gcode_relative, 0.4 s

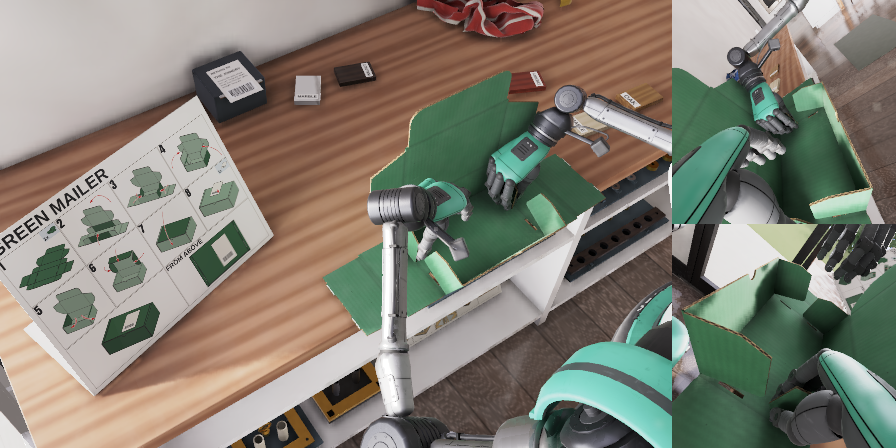R 455 -255 867, 0 5 -100, 17 98 5, 0, tips 17 41 124, 21 55 126, 4 52 125, -12 51 121, -26 50 109. L 440 -31 979, 8 -14 -99, -4 99 -14, 91, tips 15 7 125, 21 -98 126, 4 -101 126, -13 -101 122, -28 -100 104. Base. Camera 18 594 1924, 46 -42 -78, -68 -73 -1

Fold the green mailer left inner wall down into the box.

T2 G91 G1 X-37.8 Y77.5 Z-24.1 A-18.0 B-5.9 C13.8 S95.4
T2 M100 (index) 0.1 -2.7 -0.6
